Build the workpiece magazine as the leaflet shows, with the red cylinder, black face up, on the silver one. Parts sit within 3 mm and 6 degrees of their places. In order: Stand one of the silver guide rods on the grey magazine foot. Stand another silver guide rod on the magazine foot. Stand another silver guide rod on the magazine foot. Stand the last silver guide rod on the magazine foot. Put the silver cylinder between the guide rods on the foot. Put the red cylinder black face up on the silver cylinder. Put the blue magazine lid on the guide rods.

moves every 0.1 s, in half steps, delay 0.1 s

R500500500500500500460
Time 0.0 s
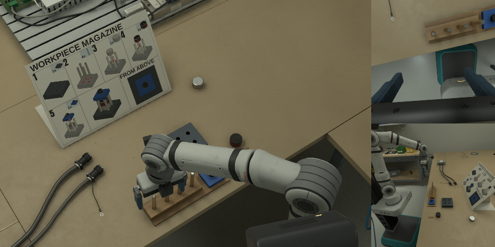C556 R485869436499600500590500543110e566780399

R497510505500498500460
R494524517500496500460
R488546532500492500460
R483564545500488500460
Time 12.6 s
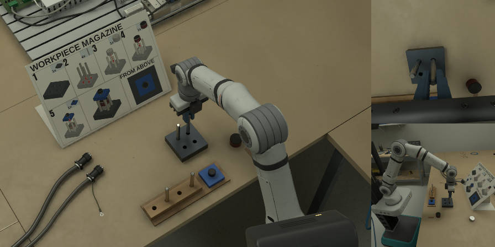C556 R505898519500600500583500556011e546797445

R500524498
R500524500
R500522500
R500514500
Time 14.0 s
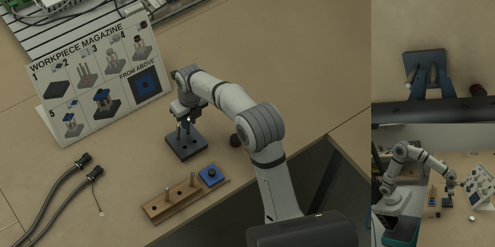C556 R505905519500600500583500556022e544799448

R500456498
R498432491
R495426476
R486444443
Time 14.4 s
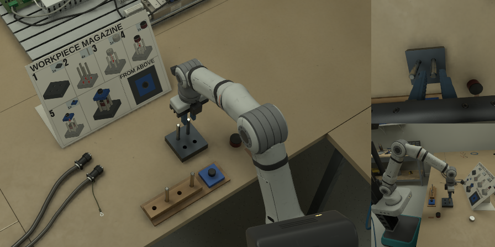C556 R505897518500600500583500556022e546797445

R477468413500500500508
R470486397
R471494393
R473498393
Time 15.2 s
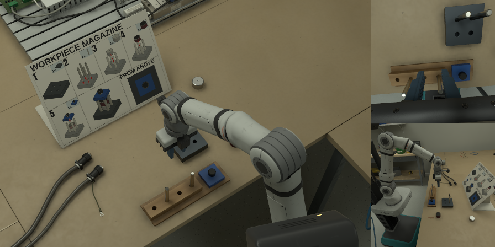C556 R495889480500600501583500556030e551785419

R473514403
R480524428
R488528454
R495520478
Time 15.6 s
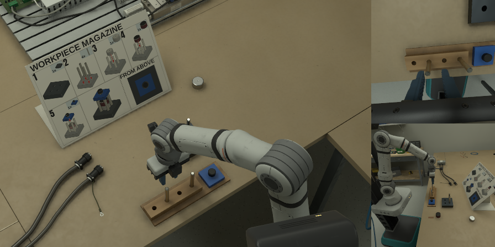C556 R490891461500600501583500556030e552783412

hold
hold
hold
R500518502
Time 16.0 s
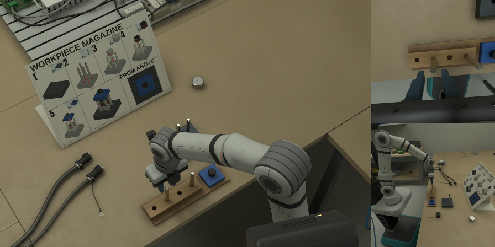C556 R489894458499600500583500556030e552783411

R500538502
R500548502
R500544500
R500526498
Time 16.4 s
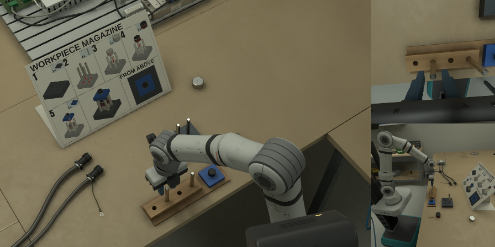C556 R489900458500600500583500556030e549784414

R500510500
hold
R500500500500500500470
hold
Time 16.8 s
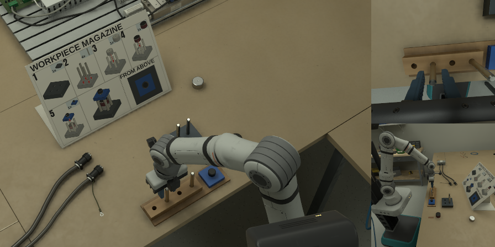C556 R489904458499600500583500556030e547785415

hold
hold
hold
hold
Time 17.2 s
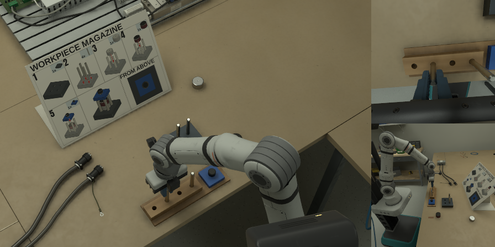C556 R489904458499600500583500556012e547785415

hold
hold
R500480500
R500460500
R502442502
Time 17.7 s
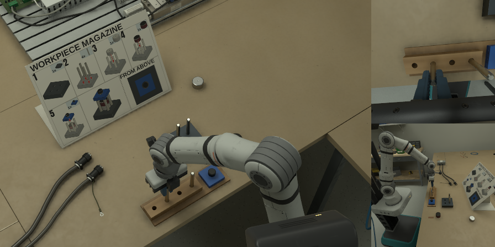C556 R489902458500600500583500556011e547785415

R504438511
R512450544
R523466577
R529482599
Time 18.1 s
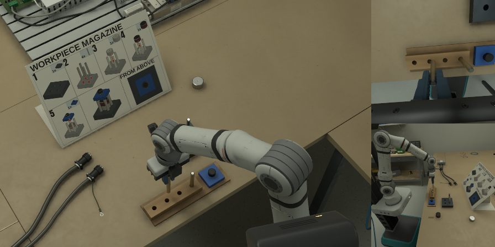C556 R490891462499600500583500556011e552783412

R530492603
R529498605
R531500606
R530504603
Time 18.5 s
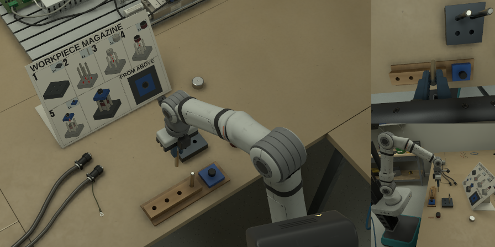C556 R497889486499600500583501556011e551786421

R529508599
R521516577
R515518551
R507512524
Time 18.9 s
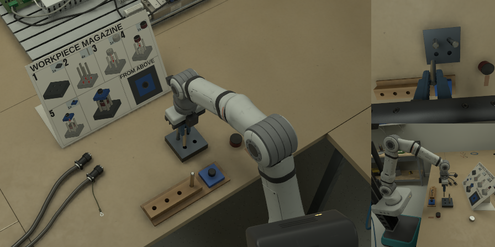C556 R502891503500600500583501556011e548790433

hold
hold
hold
hold
R500516500
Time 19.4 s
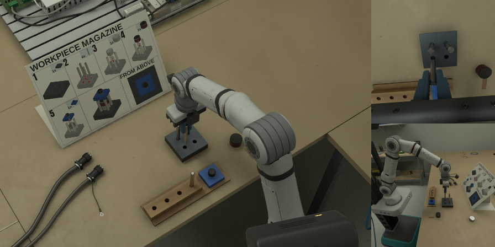C556 R503892506500600500583500556011e548791435

R500532500
R500536500
R500530500
R500524500
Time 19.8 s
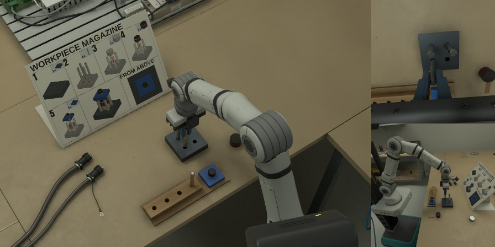C556 R503898506500600500583500556011e546792437

R500526500
R500526500
R500522500
R500512500
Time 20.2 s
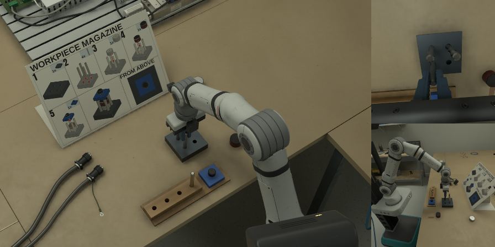C556 R503904506500600500583500556011e545794439

hold
hold
R500502500500500500511
hold
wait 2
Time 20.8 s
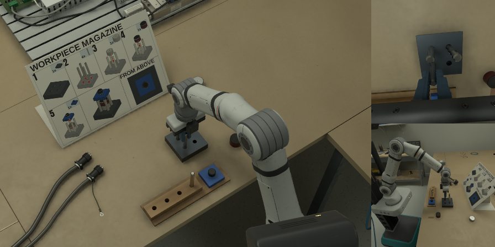C556 R503905506500600500583500556013e545794440

hold
hold
hold
hold
R500482500
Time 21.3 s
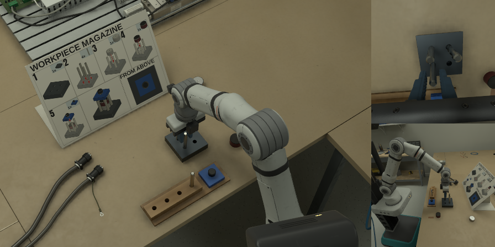C556 R503905506500600500583500556022e545794440

R500462498
R501442494
R502436484
R506450454
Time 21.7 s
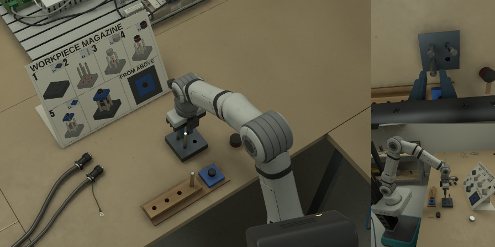C556 R503896505500600501583500556022e547792437

R512474423500500500508
R514490403
R515498401
R514502403
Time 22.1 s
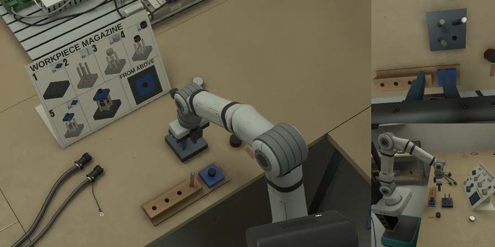C556 R505891489499600501583500556030e552786425

R515508409
R510512430
R506516456
R503512480
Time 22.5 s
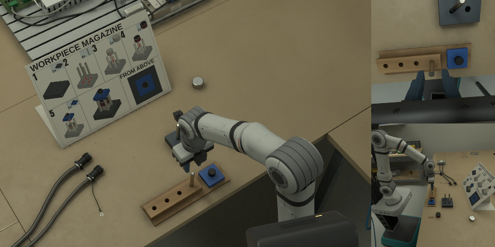C556 R507893473499600501583500556030e558783413

R502504492
hold
R500500500
R500504502
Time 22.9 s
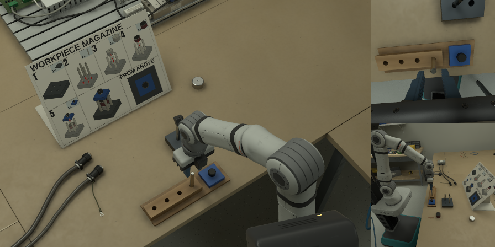C556 R508894471499600501583500556030e558782412

R500520502
R500536500
R500546500
R500544500
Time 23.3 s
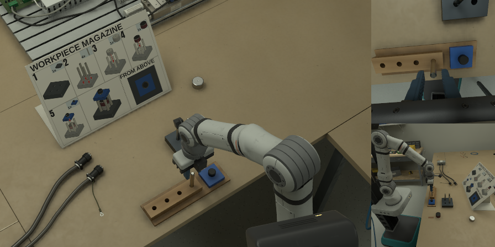C556 R507899471499600501583500556030e557783414

R502526500
hold
R500500500
R500500500500498500470
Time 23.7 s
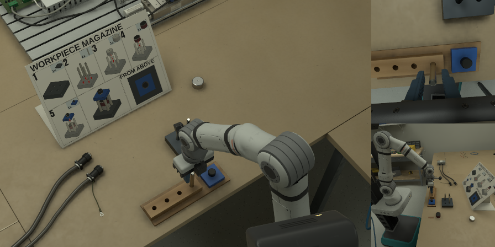C556 R508904471499600501583500556030e554784417

hold
hold
hold
hold
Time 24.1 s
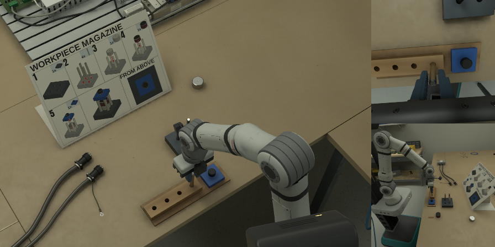C556 R508904471499600501583500556013e554784417

hold
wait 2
R500480500
R500460500
R501444506
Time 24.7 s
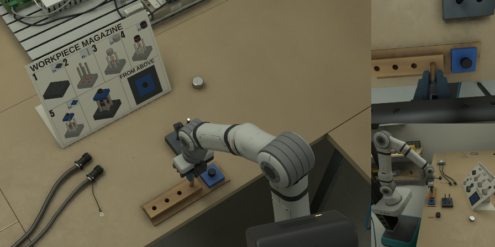C556 R508904471500600500583500556011e555784416

R500444516
R503460550
R505478585
R508494607
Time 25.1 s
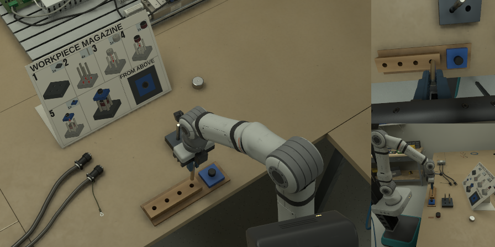C556 R508892475499600501582500557011e558783414

R508498609
R508498607
R507500604
R507504584
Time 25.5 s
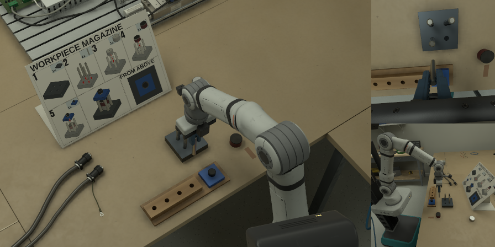C556 R510891498499600500583500556011e553787428

R505506559
R502504529
hold
hold
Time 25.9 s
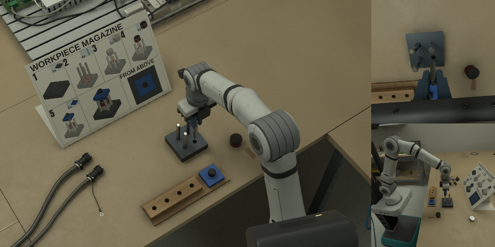C556 R511892511500600500583500556011e550791437

hold
R500498500
hold
hold
R500498500
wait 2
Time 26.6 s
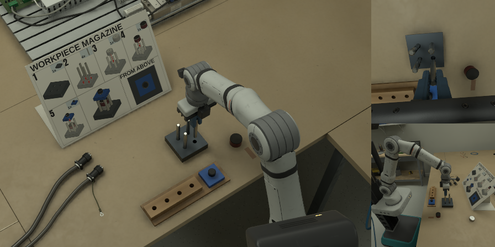C556 R511892511500600501583500556011e550791437

hold
R500516500
R500532500
R500538500
R500530500
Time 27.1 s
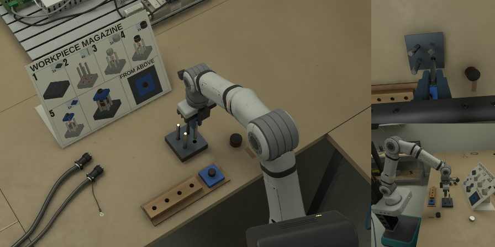C556 R511895511500600500583500556011e550792438

R502526500
R500526500
R500524500
R500522500
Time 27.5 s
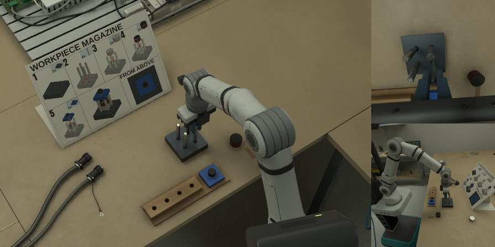C556 R511902511500600500583500556011e549794441

hold
R500506500
hold
hold
R500502500500500500511
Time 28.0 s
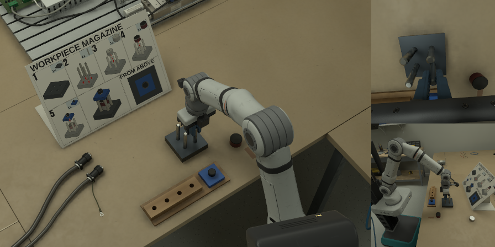C556 R511905511500600501583500556011e548795442

hold
hold
hold
hold
